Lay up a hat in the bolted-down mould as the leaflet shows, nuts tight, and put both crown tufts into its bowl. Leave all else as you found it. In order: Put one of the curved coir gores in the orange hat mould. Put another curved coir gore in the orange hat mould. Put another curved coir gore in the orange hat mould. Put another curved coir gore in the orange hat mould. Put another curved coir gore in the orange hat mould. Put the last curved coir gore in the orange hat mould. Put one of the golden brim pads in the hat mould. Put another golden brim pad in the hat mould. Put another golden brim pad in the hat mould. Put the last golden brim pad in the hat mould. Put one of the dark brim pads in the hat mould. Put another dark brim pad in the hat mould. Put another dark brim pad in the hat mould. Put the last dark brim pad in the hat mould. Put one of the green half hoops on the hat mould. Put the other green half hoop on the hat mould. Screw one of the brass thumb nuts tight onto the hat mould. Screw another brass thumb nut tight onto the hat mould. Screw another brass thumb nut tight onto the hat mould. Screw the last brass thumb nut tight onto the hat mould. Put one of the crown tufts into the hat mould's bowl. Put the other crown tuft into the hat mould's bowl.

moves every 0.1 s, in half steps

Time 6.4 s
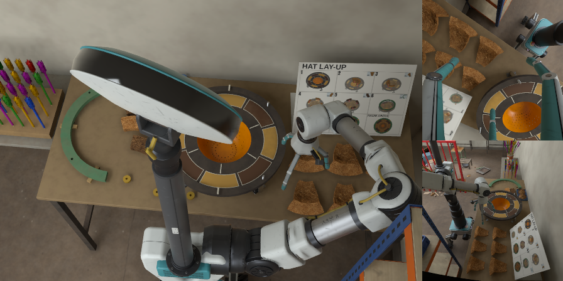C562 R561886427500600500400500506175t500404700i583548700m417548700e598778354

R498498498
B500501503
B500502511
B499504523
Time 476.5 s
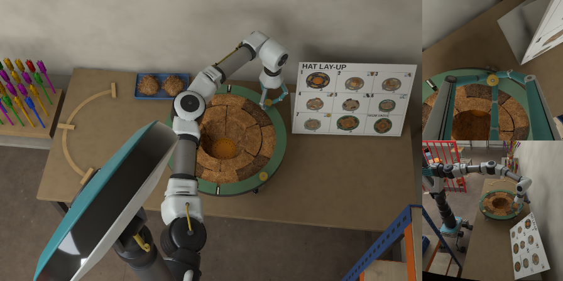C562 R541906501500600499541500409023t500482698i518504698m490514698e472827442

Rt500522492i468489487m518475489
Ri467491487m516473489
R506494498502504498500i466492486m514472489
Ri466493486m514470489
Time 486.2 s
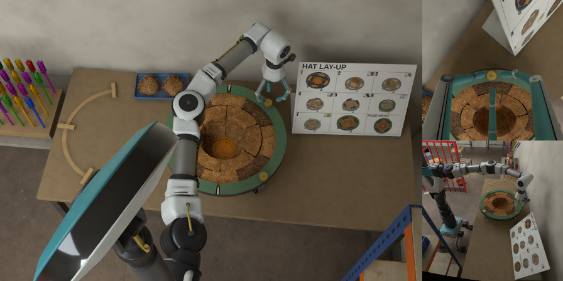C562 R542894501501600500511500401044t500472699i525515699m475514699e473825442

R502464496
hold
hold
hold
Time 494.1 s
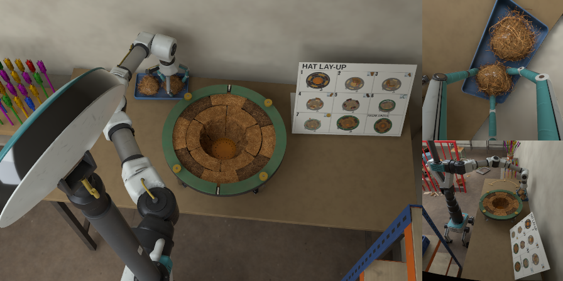C562 R447934542501599512509488599071t500459700i536521700m463521699e410840453

Rt500501500i499499500m501499500
Rt500505499i493496499m507496499
Rt500507499i491495499m509495499
hold
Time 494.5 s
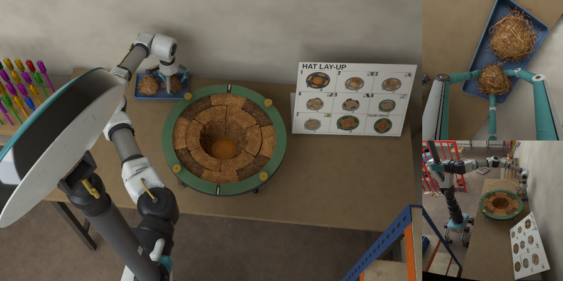C562 R447934542501599512509488599054t500466699i529517699m471517699e410840453

Rt500506499i493496499m507496499
Rt500506500i494497499m506497499
hold
Rt500503500i497499500m503499500
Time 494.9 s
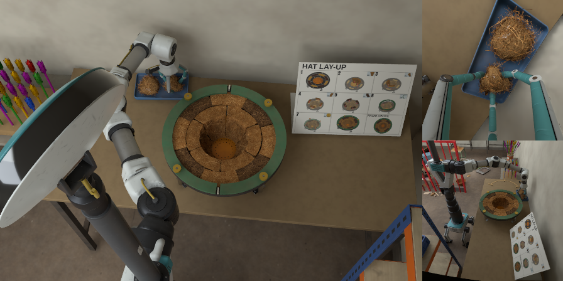C562 R447934542501599512509488599042t500473699i524514699m476514699e410840453

Rt500502500i498499500m502499500
R500486496t500501500i499499500m501499500
R500464496
R505442488
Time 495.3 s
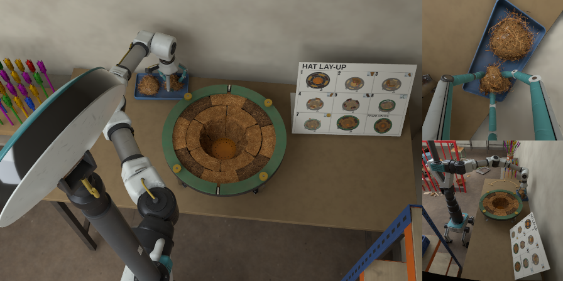C562 R447931542501599512509488599042t500473699i524513699m476514699e409839453

R514426477i499500500m501500500
R527410458498500500500e490450495
R541392438496500500500e487436491
R552380422494500500500i499500500e485430485
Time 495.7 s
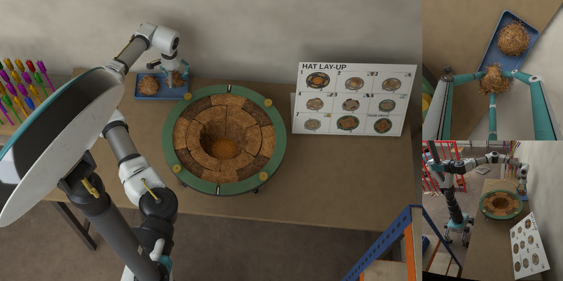C562 R452916535501599511509489599042t500473699i524514699m476514699e405830450

R561374411t500500501
R568382400494500500500m500499500
R575396390494500500500t500501500e495440484
R582420379492500501500i499499500m501499500e503448490
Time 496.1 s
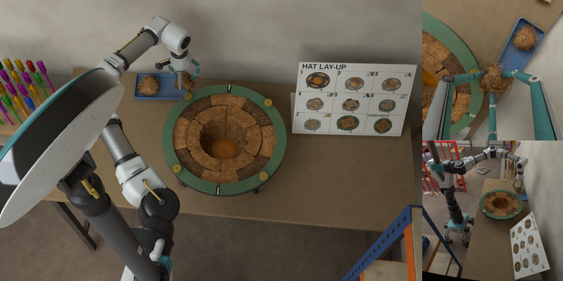C562 R464897518500600508509492599043t500473700i524514699m475514699e402817446

R590448370492500501500
R593474364
R595494362494500498500
R595508362492500499500
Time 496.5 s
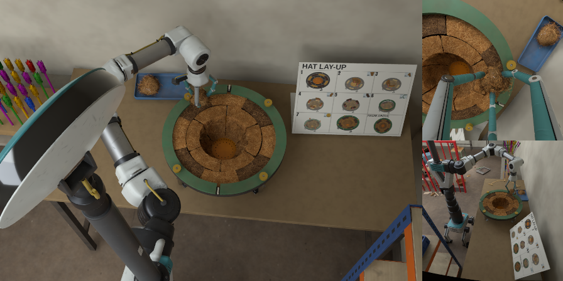C562 R480893495500600505509495599043t500473700i525514700m475514699e402811445

R595520362e536500521
R590528370492500501500e542498525
R579530383
R563526407494500500500
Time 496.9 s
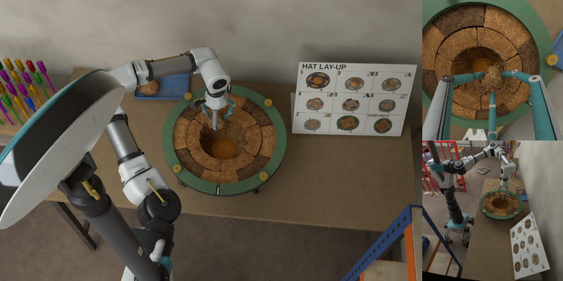C562 R494898474500600502509498600043t500473700i525514700m475514699e408810448

R547520432
R529512460
R514504479
hold
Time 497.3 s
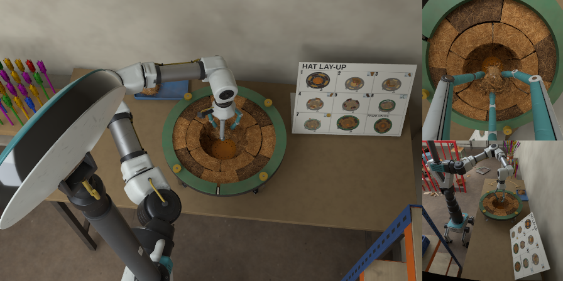C562 R499900467500600500509500600043t500473700i525514700m475514699e412810451

hold
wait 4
R500500498
hold
hold
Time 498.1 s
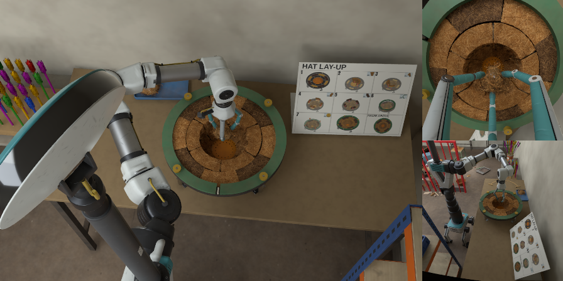C562 R499900467500600500509500600043t500473700i525514700m475514699e412810451

hold
R502520498
R502542498
R502564498
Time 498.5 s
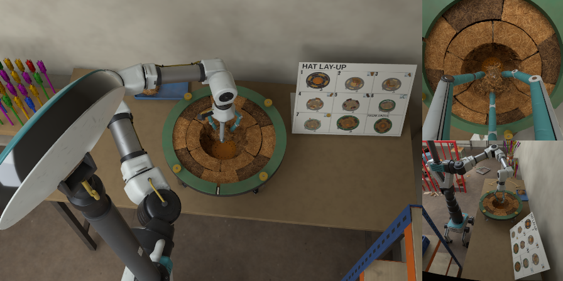C562 R499905467500600500509500600043t500473700i525514700m475514699e413811451

R504574498
R504578498
R502580498
R502580498
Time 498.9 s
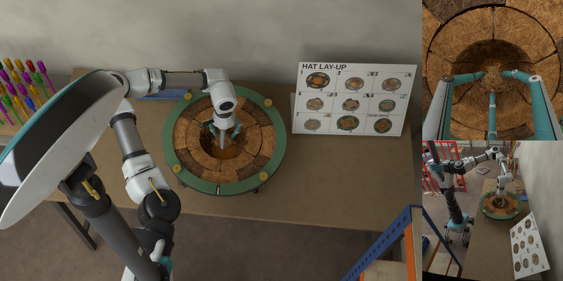C562 R499918467500600500509500600043t500473700i525514700m475514699e415815453

R502576498
R502562498
R500544498
R500524498t500496500i502501500m498502500
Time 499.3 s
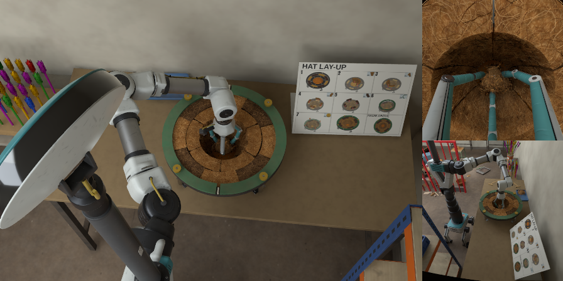C562 R499929467500600500509500600043t500473700i525514700m475514699e418819455

Rt500488500i509505500m491506500
Rt500484500i514508500m487508500
Rt500487500i512507500m489506500
hold
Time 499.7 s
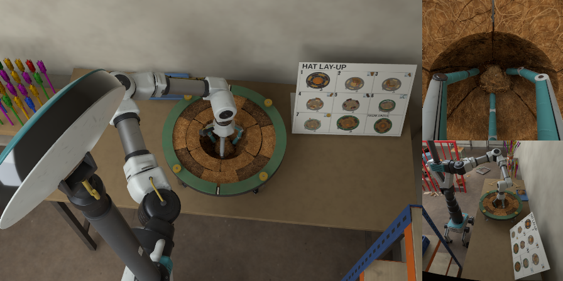C562 R499930467500600500509500600076t500455700i539522700m462522700e418819456

Ri502501500
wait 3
R502472498
R502442498
R502412496
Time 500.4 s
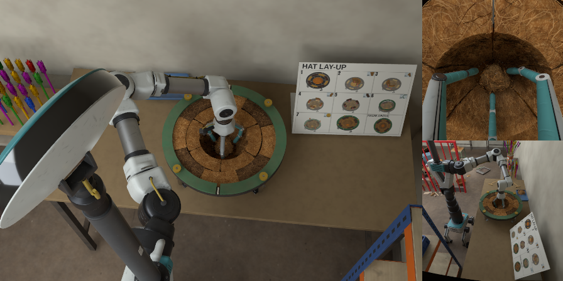C562 R500926467500600500509500600078t500454700i539523700m461522700e417818455

R498396498t500497500i502501500m497502500
R485394511500492500500t500496500i503502500m496502500
R466400531500482500500m497502500
R439414559502464500500e449468466
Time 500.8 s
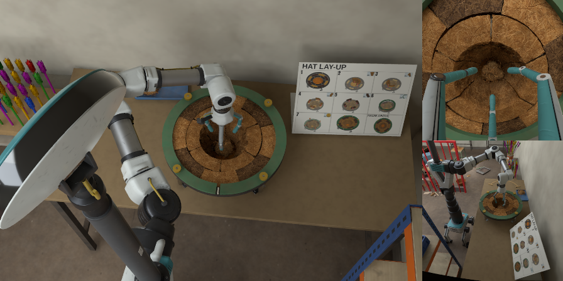C562 R497909470500600500505500600084t500451700i542524700m458524700e412813451

R414426583504450500500
R398440599506440500500
R390450605506438500500
R387462610504438498500
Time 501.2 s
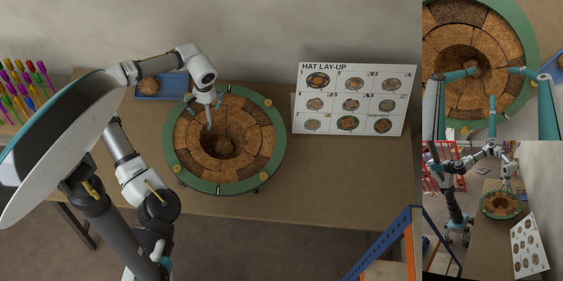C562 R481898485500600503474497596085t500451700i542524700m458525700e401808443

R385472612504438498500
R383484612506436498500e477502484
R383494612506436498500
R385510612506436498500
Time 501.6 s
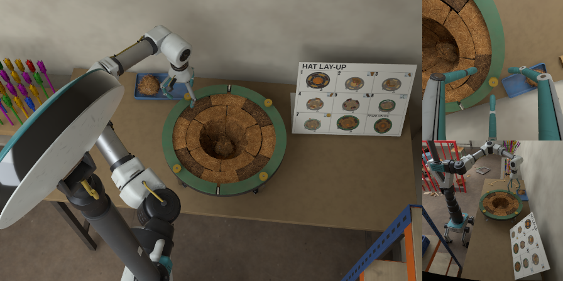C562 R461895505501600505440496580085t500451700i542524700m458525700e395808439

R387526610506436496500
R390548605506434496500
R396564601508434495500e510558525
R401582592508436495500e516564529
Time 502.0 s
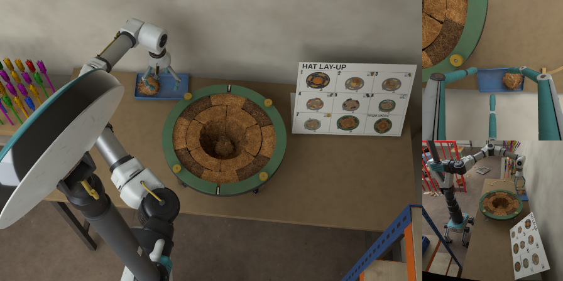C562 R441902524502600508414498551085t500451700i542524700m458525700e394816441

R409590588508438495500
R420586575506446496500
R435574562504454498500
R455554542504468498500
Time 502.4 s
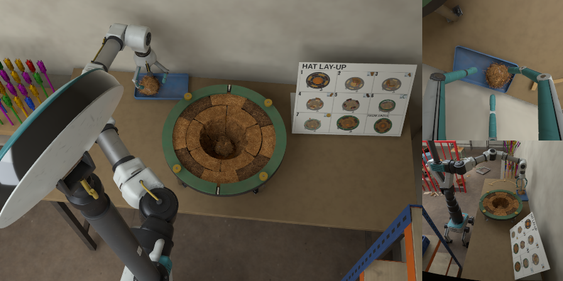C562 R426917538502599510402500520085t500451700i542524700m458525700e397827445

R472534524504478500500
R485514509
R494502502
hold
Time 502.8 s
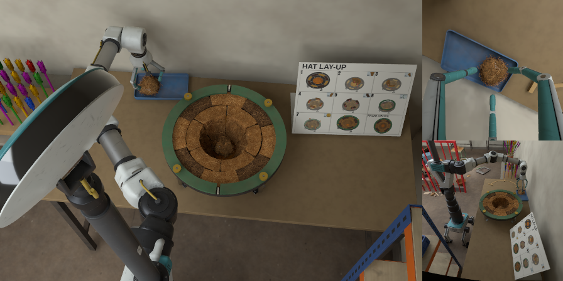C562 R422922542501599512401500510085t500451700i542524700m458525700e399831446

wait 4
R502496496
hold
hold
R504520496
R504544498500498498500
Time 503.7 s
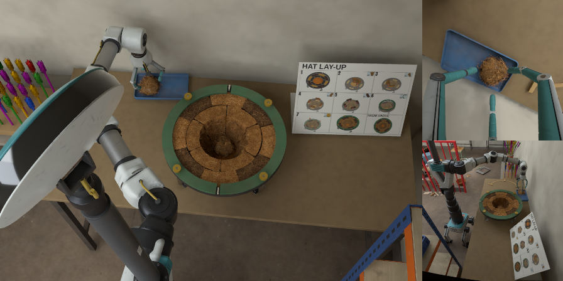C562 R422923542501599512401499510085t500451700i542524700m458525700e399831446

R504554498
R502548498e519538512
R502538498
R502530496
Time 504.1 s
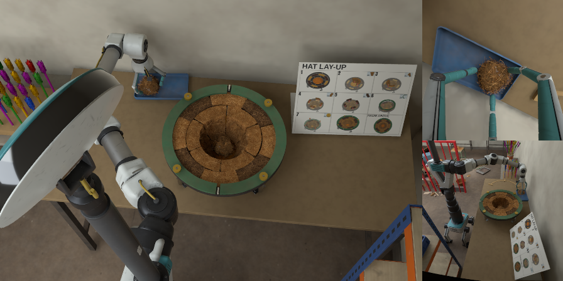C562 R423932542502599512400500510085t500451700i542524700m458525700e400837447

R504518496
R502508496
hold
Rt500503500i498499500m502499500
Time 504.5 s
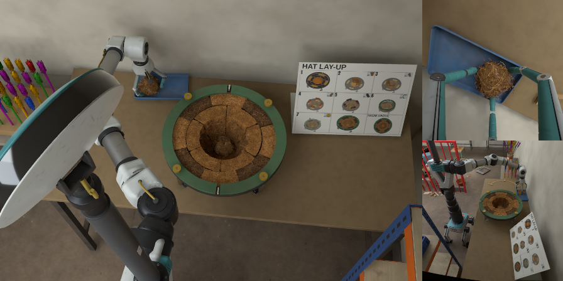C562 R423935542502599512400500510085t500451700i542524700m458525700e400838447

Rt500508500i493496500m507496500
Rt500512500i490494500m510494500
Rt500512500i489494500m510494500
Rt500501500i499499500m501499500
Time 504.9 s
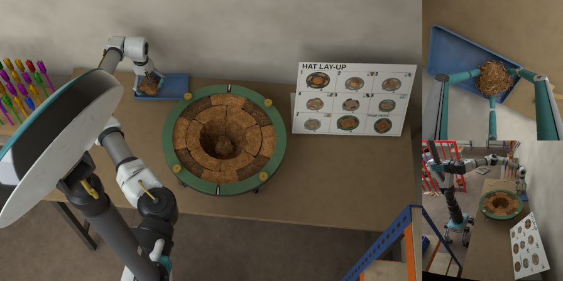C562 R423935542502599512400500510064t500462700i533519700m466519700e400838447

Rt500506499i493496499m507496499
Rt500507498i491495498m509495498
hold
Rt500506499i494496499m507496499
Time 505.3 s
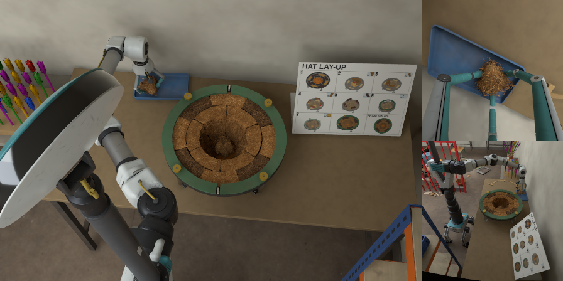C562 R423935542502599512400500510049t500468698i526515698m473515698e400838447

Rt500505500i495497500
Rm505497500
Rt500504500
Rt500503500
R502494496t500502500i499500500m501500500
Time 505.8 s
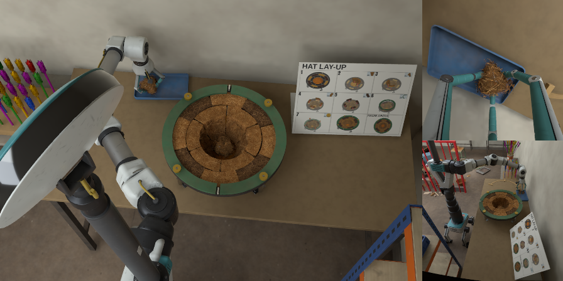C562 R423935542502599512400500510040t500473699i523513699m477513699e400838447

R502480496
R502460496
R509440489500504502500t500500501
R518430478500508502500i500500501m500499500
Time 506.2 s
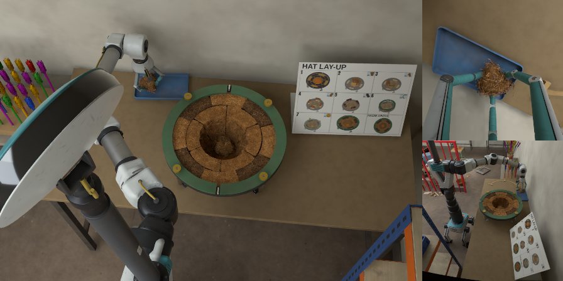C562 R423930542501599512400500510041t500473699i523513699m476514699e399835447

R537416461498516502500e491448491
R554404445496522502500i499500500e491434487
R569392430496528502500e491424485
R580390421496532504500
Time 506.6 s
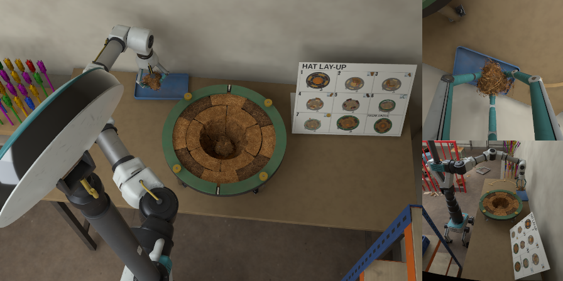C562 R431915534501599511402499521043t500472700i524514700m475514699e396823443

R587398413494534504500
R593412404494534504500
R602432397494536502500
R606450393494536502500e510462495
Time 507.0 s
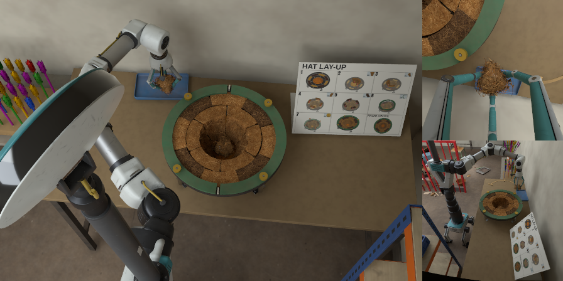C562 R446899519500600509409497541043t500472700i524514700m475514699e394811439

R609468389494536502500e516472503
R613482388494534502500e525476510
R613496388494534502500e530488518
R613506386494532500500e536496525
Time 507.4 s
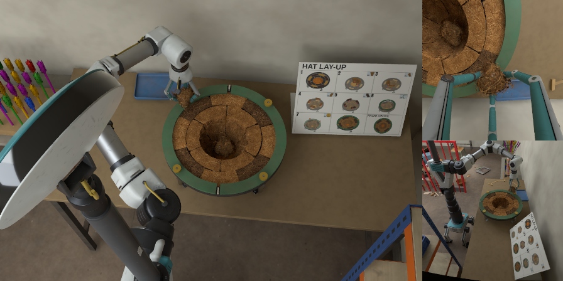C562 R465895500500600506419497559043t500472700i524514700m475514699e397806439

R613510386494532500500m501500500e545498530
R613514386494532500500
R609514391494532500500
R602514395494530500500
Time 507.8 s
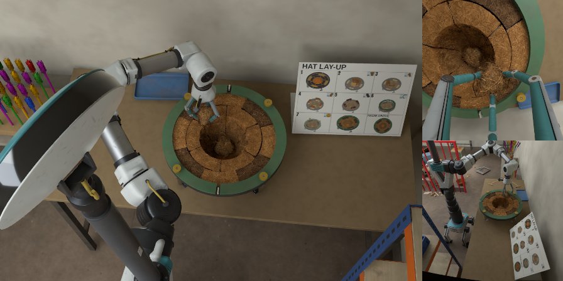C562 R485898481500600503432498573043t500472700i524514700m475514699e404804444

R587510411494526500500
R568508428496520500500
R546504452498514500500
R528502470
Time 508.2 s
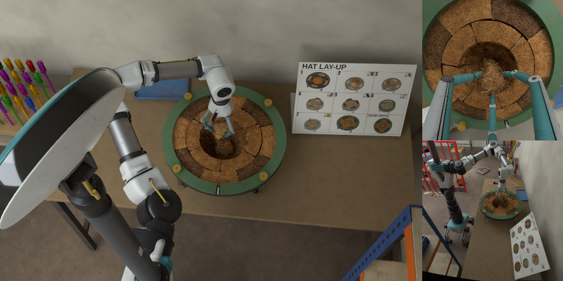C562 R498900469500600501442499582043t500472700i524514700m475514699e413806449

R515500485
hold
hold
hold
hold
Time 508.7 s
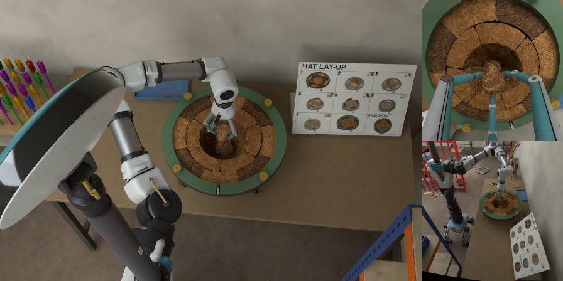C562 R499900467500600500443500582043t500472700i524514700m475514699e414806450

hold
hold
R500498498
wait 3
R502522498
R502546498
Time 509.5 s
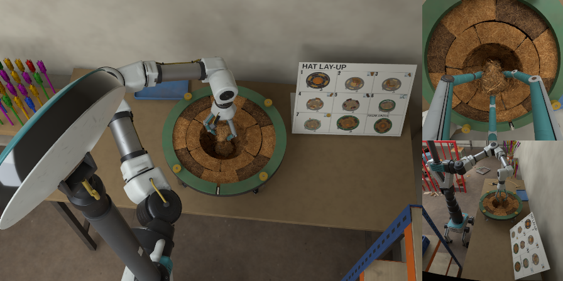C562 R499902467500600500443500582043t500472700i524514700m475514699e414806450

R502570498
R502578498
R502582498
R502580498
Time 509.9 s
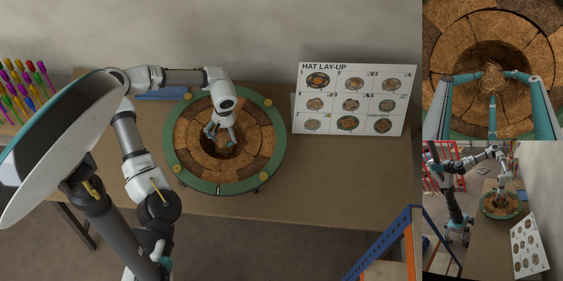C562 R499916467500600500443500582043t500472700i524514700m475514699e416810452

R502568496
R502550496i500499500
R502528498500500500500t500497500i503501500m498501500
Rt500489500i510506500m491505500
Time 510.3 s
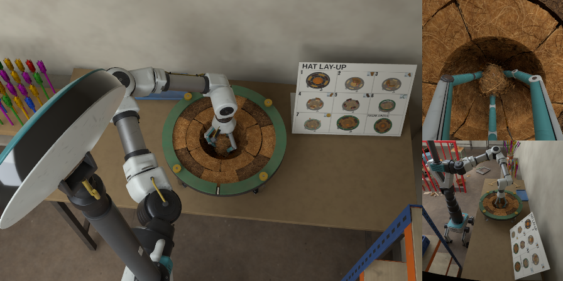C562 R499924467500600500443500582048t500470700i526515700m473515699e419813454

Rt500484500i514508500m487508500
Rt500487500i512507500m489507500
Ri506504500m494504500
Ri502501500
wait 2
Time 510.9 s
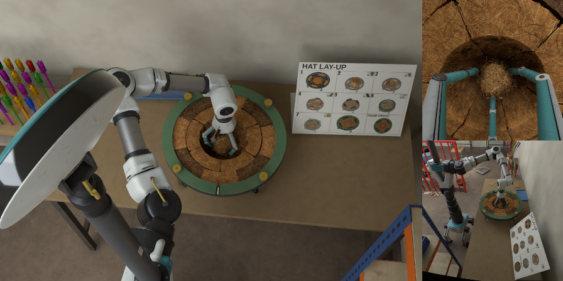C562 R499924467500600500443500582077t500455700i539523700m461523699e419813455

hold
R500470496
R500442496
R500412496e481474486
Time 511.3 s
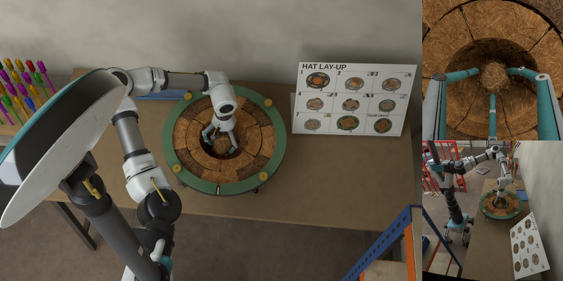C562 R499919467500600500443500582077t500455700i539523700m461523699e418812454

R501396492t500497500i502501500m497501500e483468483
R500380480t500492500i507504500m493504500
R499370466t500487500i512507500m488507500
R496362456t500488500i512507500m489507500
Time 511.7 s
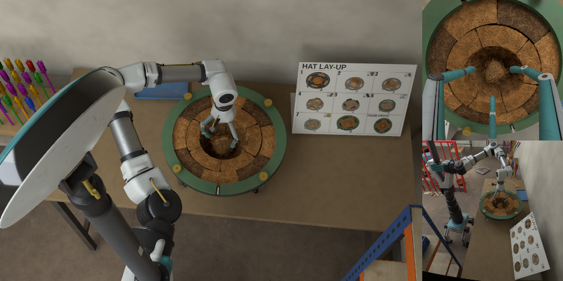C562 R499899464500600500443500582099t500444700i548528700m452528700e414806450

R496360450m493504500
R496370452
R496386456
R497416468
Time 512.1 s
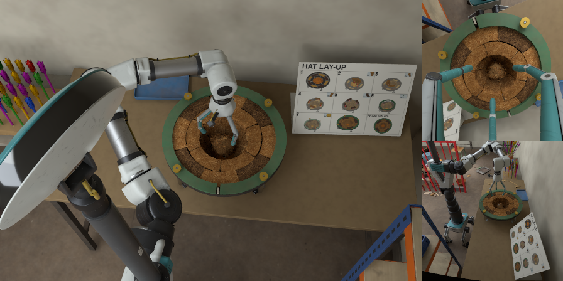C562 R498877457500600501443500582109t500439700i553531700m447531700e410799445

R500442478
R501470488
hold
hold
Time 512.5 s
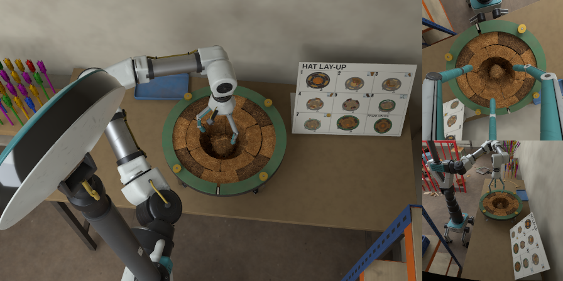C562 R498872455500600500443500582109t500439700i553531700m447531700e409797444

hold
hold
hold
hold
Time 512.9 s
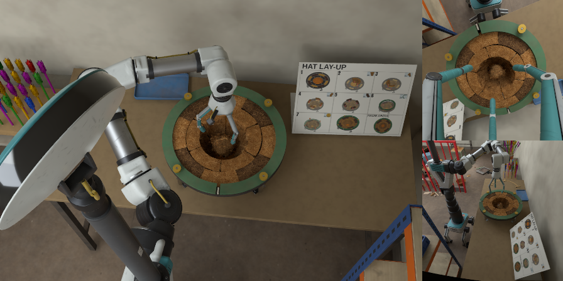C562 R498872455500600500443500582109t500439700i553531700m447531700e409797444

hold
hold
hold
hold
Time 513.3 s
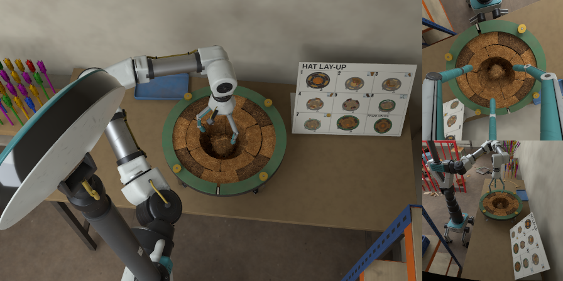C562 R498872455500600500443500582109t500439700i553531700m447531700e409797444

done
